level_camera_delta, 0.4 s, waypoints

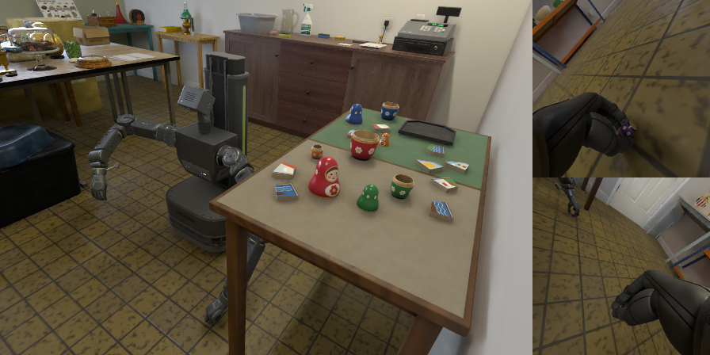R -749 895 1247, 0 100 0, 20 0 -98, 0, tips 12 36 104, 18 43 105, 3 42 105, -10 42 103, -23 44 92. L -162 1188 817, 0 100 0, 89 0 46, 15, tips 12 -25 105, 20 -52 106, 5 -52 105, -8 -34 51, -18 -33 47. Base. Camera 1205, 2 51 86, 100 -5 0

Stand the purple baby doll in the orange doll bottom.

Rt501504498i500497499m500499500r500500500l500500500 L500482500500500500485t501494499i499504499m500502499r500500500l500500500
